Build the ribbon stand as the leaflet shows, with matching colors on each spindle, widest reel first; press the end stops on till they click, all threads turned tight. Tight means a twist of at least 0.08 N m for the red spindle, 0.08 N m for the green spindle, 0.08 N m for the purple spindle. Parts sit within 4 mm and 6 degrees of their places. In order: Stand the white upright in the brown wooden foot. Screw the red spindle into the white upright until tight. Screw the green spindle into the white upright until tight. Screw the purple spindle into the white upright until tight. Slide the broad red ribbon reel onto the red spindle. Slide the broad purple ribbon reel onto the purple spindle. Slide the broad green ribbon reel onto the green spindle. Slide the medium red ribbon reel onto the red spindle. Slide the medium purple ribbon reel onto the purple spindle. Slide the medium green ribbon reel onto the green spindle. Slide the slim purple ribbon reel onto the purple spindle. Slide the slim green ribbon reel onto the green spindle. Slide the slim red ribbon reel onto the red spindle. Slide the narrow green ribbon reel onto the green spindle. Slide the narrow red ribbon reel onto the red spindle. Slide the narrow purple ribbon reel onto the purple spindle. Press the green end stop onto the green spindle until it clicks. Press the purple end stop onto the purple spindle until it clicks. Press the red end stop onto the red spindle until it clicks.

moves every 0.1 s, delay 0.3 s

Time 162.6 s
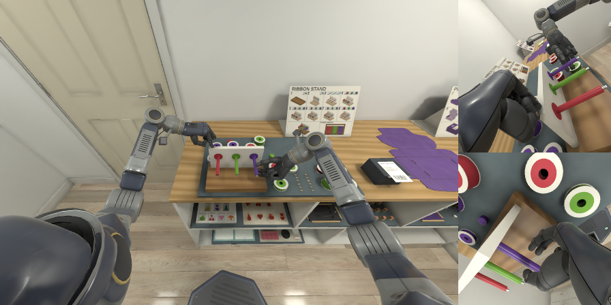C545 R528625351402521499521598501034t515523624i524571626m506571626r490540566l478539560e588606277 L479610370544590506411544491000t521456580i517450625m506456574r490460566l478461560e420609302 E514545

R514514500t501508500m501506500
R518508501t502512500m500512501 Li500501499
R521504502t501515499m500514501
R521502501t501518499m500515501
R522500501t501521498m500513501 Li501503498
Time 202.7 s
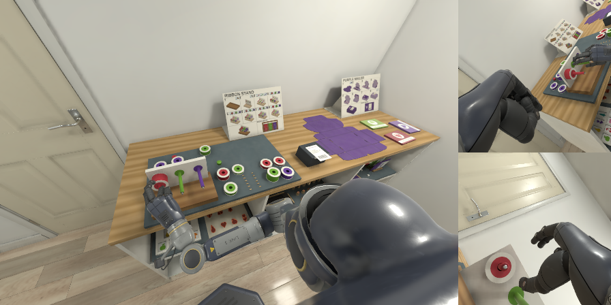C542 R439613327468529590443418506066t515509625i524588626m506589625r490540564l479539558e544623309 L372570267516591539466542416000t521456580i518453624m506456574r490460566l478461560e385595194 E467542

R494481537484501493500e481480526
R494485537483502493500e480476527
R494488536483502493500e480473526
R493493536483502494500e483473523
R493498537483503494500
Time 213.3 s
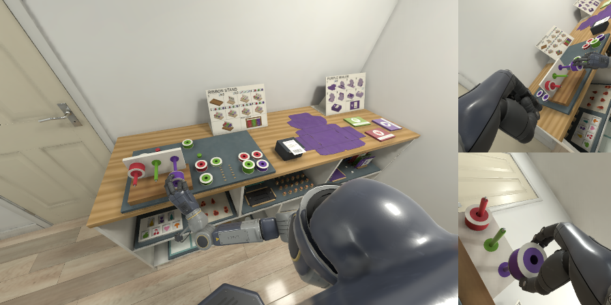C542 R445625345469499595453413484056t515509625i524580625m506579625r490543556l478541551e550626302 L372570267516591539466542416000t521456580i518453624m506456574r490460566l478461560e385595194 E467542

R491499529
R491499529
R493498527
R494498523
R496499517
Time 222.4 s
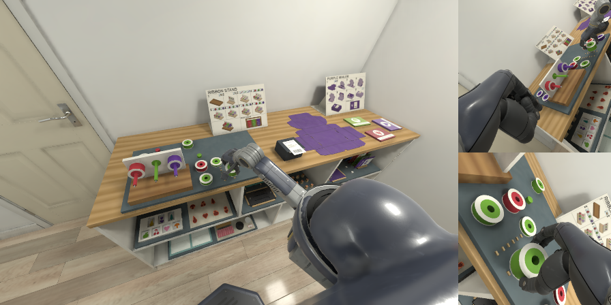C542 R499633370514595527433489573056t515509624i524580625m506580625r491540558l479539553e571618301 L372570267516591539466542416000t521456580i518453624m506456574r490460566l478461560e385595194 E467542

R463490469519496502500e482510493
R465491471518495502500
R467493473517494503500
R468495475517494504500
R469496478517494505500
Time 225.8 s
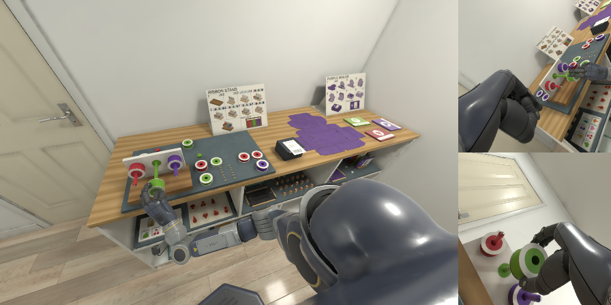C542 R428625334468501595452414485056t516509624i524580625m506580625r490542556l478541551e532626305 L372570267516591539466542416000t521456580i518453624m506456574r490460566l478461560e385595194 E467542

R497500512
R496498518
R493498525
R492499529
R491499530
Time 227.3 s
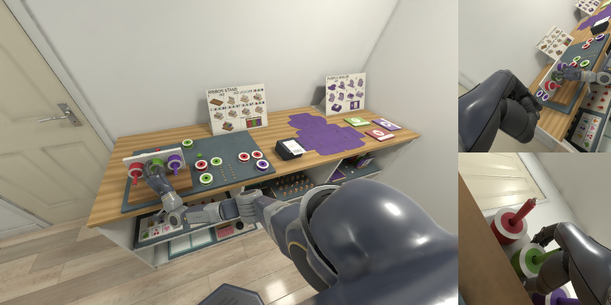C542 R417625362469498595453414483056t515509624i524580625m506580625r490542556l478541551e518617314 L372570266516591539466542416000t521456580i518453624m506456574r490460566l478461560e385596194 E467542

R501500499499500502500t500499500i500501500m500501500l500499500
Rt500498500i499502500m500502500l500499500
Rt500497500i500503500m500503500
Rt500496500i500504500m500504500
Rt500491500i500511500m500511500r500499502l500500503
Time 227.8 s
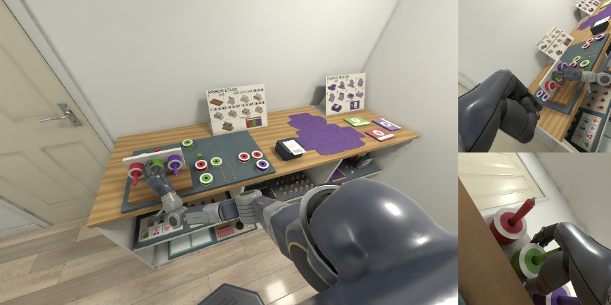C542 R417626362470499595455412484060t515507624i524582625m506582626r490542556l478541551e517617313 L372570267516591539466542416000t521456580i518453624m506456574r490460566l478461560e385596194 E467542

R502499498t500494500r500498506l501499503
R505499491501500499500t500497500r500500505l501499506
R508500482501500498500r500499503l501500504
R511500471r500500502l500500503
R514499460r500500502l500500502
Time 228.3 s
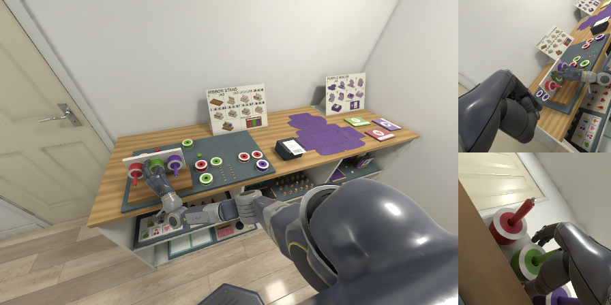C542 R418625361469498595454413483079t515499624i524593626m506593626r490541561l478540555e519617313 L372570266516591539466542416000t521456580i518453624m506456574r490460566l478461560e385596194 E467542

R516499454r500500502
R517499455r500500502
R514499464r500500502l501500501
R510498476500500500500t500503500i500498500m500498500r500499502
R510497492495501498500t500505500r500499501
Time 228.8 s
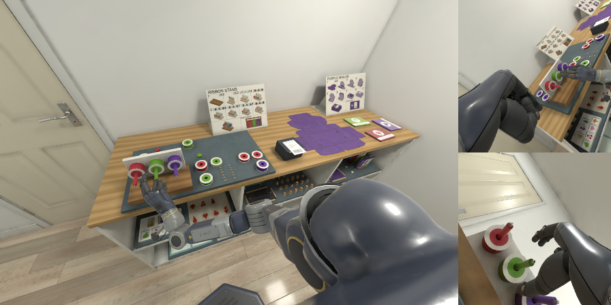C542 R425625340469499595453413483080t515499625i524593626m506594626r490541564l478540559e528624306 L372570267516591539466542416000t521456580i518453624m506456574r490460566l478461560e385596194 E467542

R512495504489501497500t500502500i500499500
R515494511485501496500t500505500i500497500m500497499e522503495
R517492513483502495500t500499500i500500499m500500499e523503494
R519491515483502494500i500501500m500501500
R519491516483502494500
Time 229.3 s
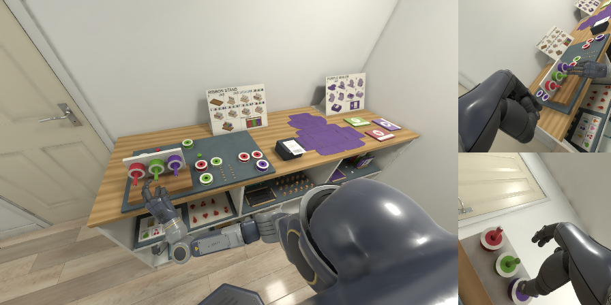C542 R431624336471514595449414497073t515503625i524591625m506591625r490540566l479540559e537627302 L372570267516591539466542416000t521456580i518453624m506456574r490460566l478461560e385596194 E467542

R520491516483503495500
R521490517483503495500
R522490519483503494500
R522491520483503494500e504497507
R522493522483503495500e502493515
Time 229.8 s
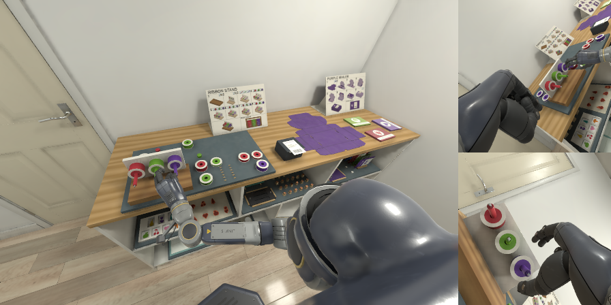C542 R440621344478544587441423524075t515502625i524592625m506592625r490540566l479540559e546629298 L372570267516591539466542416000t521456580i518453624m506456574r490460566l478461560e385595194 E467542

R522495524482503495500e501490520
R520496525482503495500e501487525
R518498525482502495500e501484527
R517501526482501496500e502482527
R515503527482500496500
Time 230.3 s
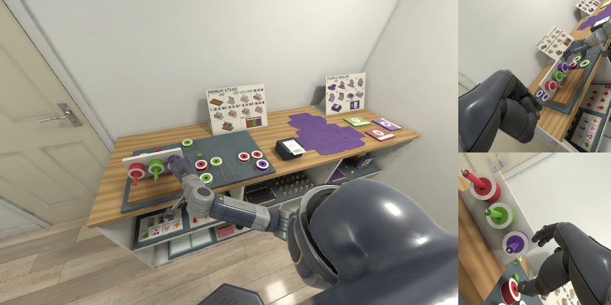C542 R452618356489572569435442550075t515502625i524592625m506592625r490540566l479540559e548627302 L372570267516591539466542416000t521456580i518453624m506456574r490460566l478461560e385595194 E467542

R512505528482500497500
R510506528481499497500
R508509528481498498500
R505510528482497498500
R503512528482496498500
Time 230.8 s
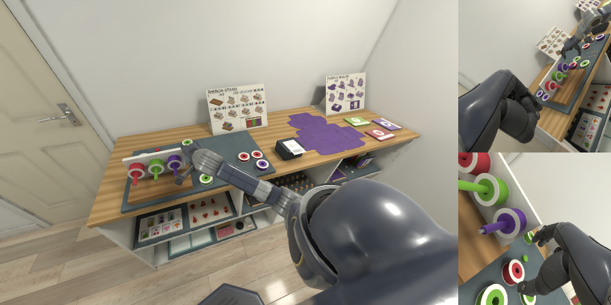C542 R460621370496591540432468566075t515502625i524592625m506592625r490540566l479540559e549617316 L372570267516591539466542416000t521456580i518453624m506456574r490460566l478461560e385595194 E467542

R502512527483496499500
R501511522486496500500
R501508515490497500500
R501504507495498500500
hold
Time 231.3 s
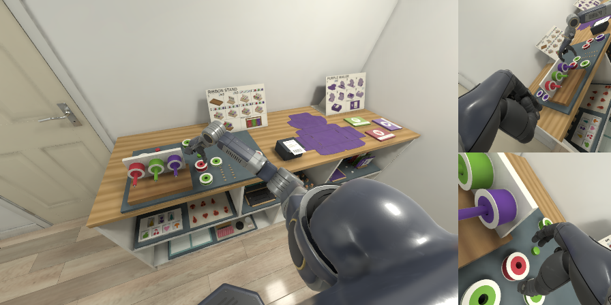C542 R462627385499600507427495568075t515502625i524592625m506592625r490540566l479540559e546605327 L372570266516591539466542416000t521456580i518453624m506456574r490460566l478461560e385595194 E467542

hold
hold
R502512500e502502498
R502525500500501499500
R501531500
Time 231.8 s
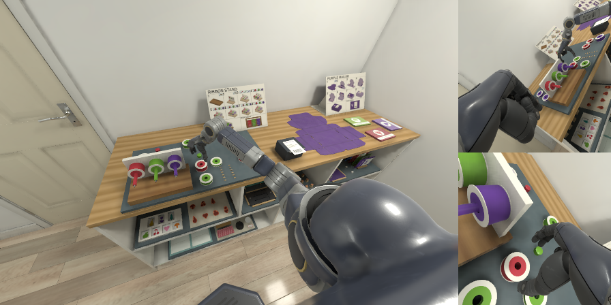C542 R461629387499600500425500566075t515502625i524592625m506592625r490540566l479540559e544602330 L372570266516591539466542416000t521456580i518453624m506456574r490460566l478461560e385595194 E467542

R500531500t500504500i500496500m500496500
R501525499i500495500m500495500
R502517499t500504500i500495500m500495500
R502509499t500504500i500495500m500495500
Rt500504500i500495500m500495500
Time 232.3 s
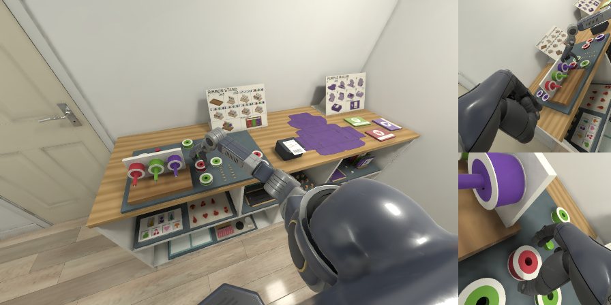C542 R462644387500600500425500567069t515505625i524589625m506589625r490540566l479540559e544607326 L372570266516591539466542416000t521456580i518453624m506456574r490460566l478461560e385595194 E467542

R501500500t500504500i500495500m500495500
R501500500t500504500i500495500m500495500
Rt500499500i500501500m500495500
Rt500504500i500498500m500498500
Rt500513499i499495500m500496499r500501498l500500498
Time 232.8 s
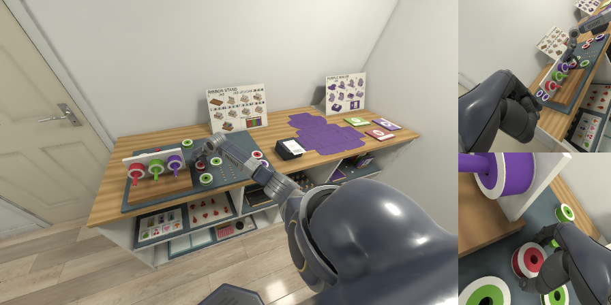C542 R462647388500600500425500567060t515508625i524583625m506581626r490540566l479540559e544608325 L372570266516591539466542416000t521456580i518453624m506456574r490460566l478461560e385595194 E467542

Rt501522498i499490499m500492498r500500497
R501499499m500491498r500500497l500500497
R501494499t501522497i499488499m500489498r500500497
R501488498501499500500r500500497l501501498
R502483489506499501500r500500497l501501498
R503481478511499503500r500500497l500501498
R503480470515499503500e518518479
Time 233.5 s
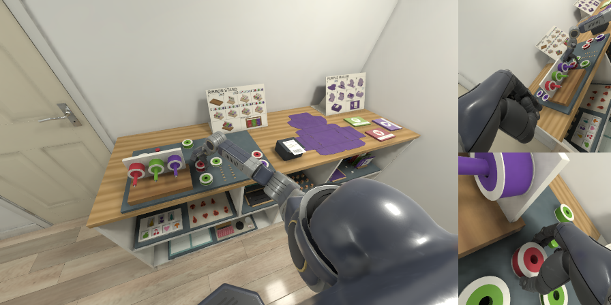C542 R462645387501600501425500566056t515511624i524582626m506581625r490540561l479540556e544608325 L372570266516591539466542416000t521456580i518453624m506456574r490460566l478461560e385595194 E467542

R502477466517499503500r500501497l500500498e516519476
R501477464518498503500e512521473
R499477464518498503500l500501498e508521471
R497477463518498503500
R495478462518497502500r499501499l500501499
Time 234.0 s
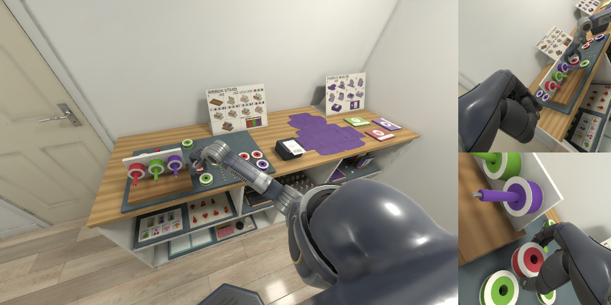C542 R462633373494596529424477561056t515511624i524582626m506581625r490541557l479541553e552618313 L372570266516591539466542416000t521456580i518453624m506456574r490460566l478461560e385595194 E467542

R491480461518497502500
R486481461517497502500
R479485463517496502500r500502499e490512476
R473490465516496502500e488509482
R466497470516496502500e484507488
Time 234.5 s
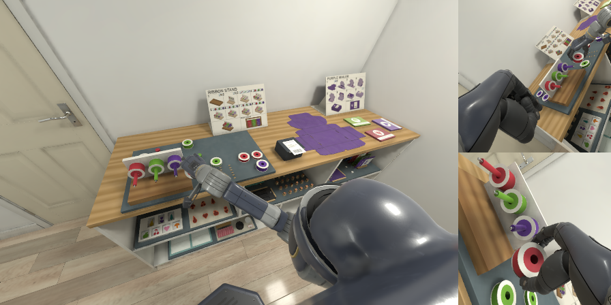C542 R458621353487580559424454545056t515511624i524582626m506581625r490542556l478542551e551629295 L372570267516591539466542416000t521456580i518453624m506456574r490460566l478461560e385595194 E467542

R460503474517495502500e483504496
R458507478518495503500e483501503
R459509481518496504500e481498510
R463510485518497504500e480495515
R467510487518497504500e478493518
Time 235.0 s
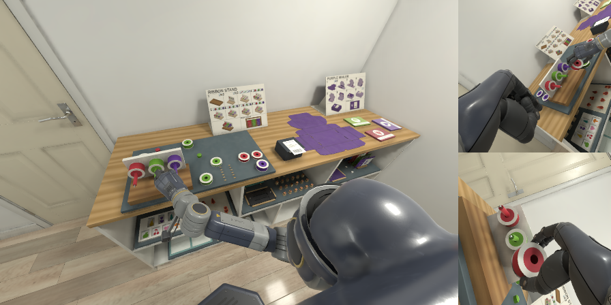C542 R440618338479559578423441524056t515511624i524582626m506581625r490543555l478542551e545632290 L372570267516591539466542416000t521456580i518453624m506456574r490460566l478461560e385595194 E467542

R470509489518498505500
R472508490518498505500
R475507490518498505500
R478507491517498505500
R483505493514499504500
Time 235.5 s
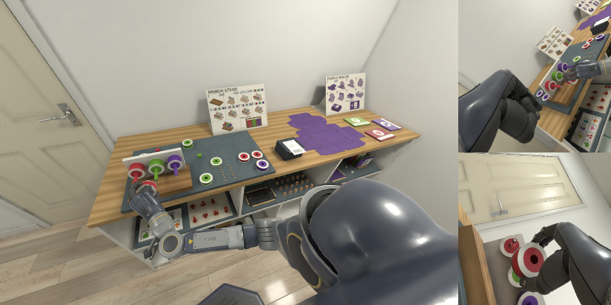C542 R418623330471525593428431496056t515511624i524581626m506581625r490543555l478542551e530628299 L372570267516591539466542416000t521456580i518453624m506456574r490460566l478461560e385595194 E467542

R488503496511499503500
R492501504
R496500511501500500500
R499499509
hold
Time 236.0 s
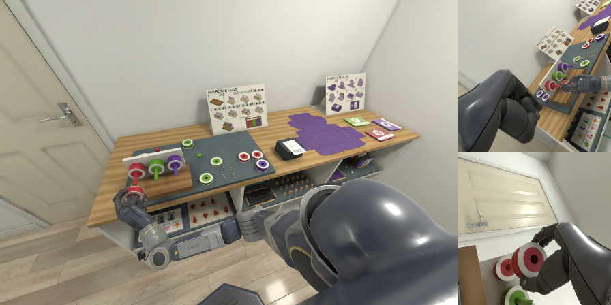C542 R409625328468501595433429478056t515511624i524581626m506581625r490543555l478542551e519624303 L372570267516591539466542416000t521456580i518453624m506456574r490460566l478461560e385595194 E467542

hold
hold
R500501503501500500500
R498501508
R497500511501500501500
R497499513
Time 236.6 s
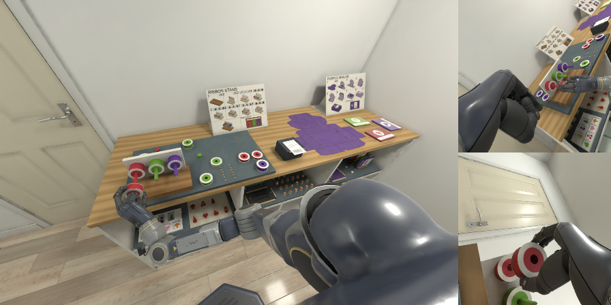C542 R408625331468501595433429478056t515511624i524581626m506581625r490543555l478542551e518623304 L372570267516591539466542416000t521456580i518453624m506456574r490460566l478461560e385595194 E467542

R496499517
R494499521
R493498525
R493498526
R495499521
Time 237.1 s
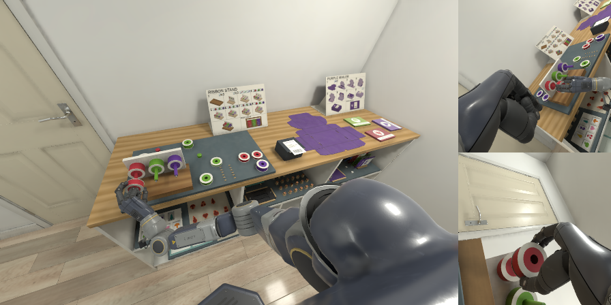C542 R405626339468499595433429477056t515511624i524581626m506581625r490543555l478542551e514620307 L372570267516591539466542416000t521456580i518453624m506456574r490460566l478461560e385595194 E467542

R497499514
R499499506
hold
R502499500
hold
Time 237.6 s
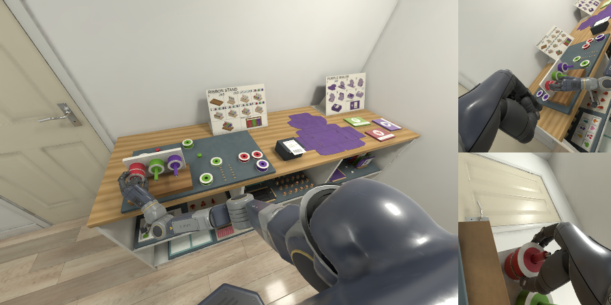C542 R402625349468499595433429477056t515511624i524581626m506581625r490543555l478542551e510617310 L372570267516591539466542416000t521456580i518453624m506456574r490460566l478461560e385595194 E467542

Rt502516498i499492499m500492498
R502500500500500501500t500505500i500497500m500497500
R502500500500500502500t500499500i500501500m500501500
R501500499500500502500t500498500i500502500m500502500
Rt500497500i500503500m500503500
Rt500496500i500504500m500504500
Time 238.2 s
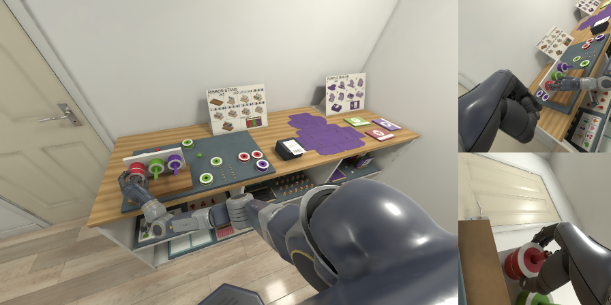C542 R402625350468499595433429477057t515510624i524582625m506581625r490543555l478542551e510617310 L372570267516591539466542416000t521456580i518453624m506456574r490460566l478461560e385595194 E467542

Rt500491500i500510500m500511500r500498504l501498503
Rt500493500m500509500r500499503l500499503
R502499499r500498506l500498505
R504499494500500499500l500499503
R506499487501500498500r500500502
